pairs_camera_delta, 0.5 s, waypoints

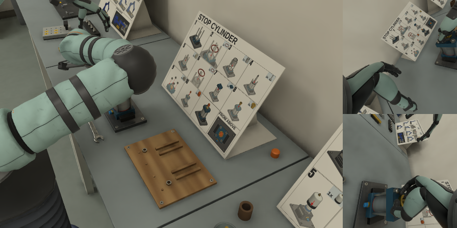R -181 -92 996, 24 79 56, 29 -61 74, 7, tips 15 25 90, 15 53 92, 5 36 63. L -266 -293 1103, 1 77 63, -99 10 -11, 74, tips 12 4 105, 20 -82 105, 6 -83 105. Camera 687, 0 -77 -64

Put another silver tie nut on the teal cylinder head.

R: position x=+13 y=-20 z=-47 rotation rx=+0.4 ry=-6.7 rz=-2.4 grip=+5 thumb thumb_x=-1 thumb_y=-4 thumb_z=+0 index index_x=-1 index_y=+4 index_z=+0 middle middle_x=+0 middle_y=+0 middle_z=+0 | L: position x=+0 y=+0 z=+0 grip=+1 thumb thumb_x=+0 thumb_y=+0 thumb_z=+0 index index_x=+0 index_y=+1 index_z=+0 middle middle_x=+0 middle_y=+0 middle_z=+0
